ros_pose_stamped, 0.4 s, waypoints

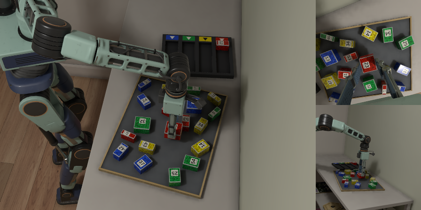R 399 -439 80, 0 0 -100, -43 -90 0, 49. Base. Camera 113 -1249 1288, 17 59 -79, 97 -25 2
pose: {position: {x: 0.3989, y: -0.4391, z: 0.0798}, orientation: {x: 0.975, y: -0.223, z: 0.001, w: 0.002}}
gripper: {position: 0.0492}
base: {forward: 0.0000, left: 0.0000, turn_left: 0.000}

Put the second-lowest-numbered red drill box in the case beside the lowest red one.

pose: {position: {x: 0.4848, y: -0.3436, z: 0.1058}, orientation: {x: 1.000, y: 0.020, z: -0.001, w: 0.003}}
gripper: {position: 0.0433}
base: {forward: 0.0000, left: 0.0001, turn_left: 0.000}
